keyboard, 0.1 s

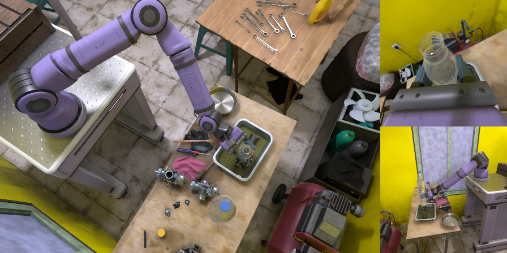R 174 926 268, 74 34 -58, -66 26 -70, 49. Camera 1099, -5 92 38, 100 5 0

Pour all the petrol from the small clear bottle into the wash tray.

> d5 f4 w20 i3 q1 l2 x3
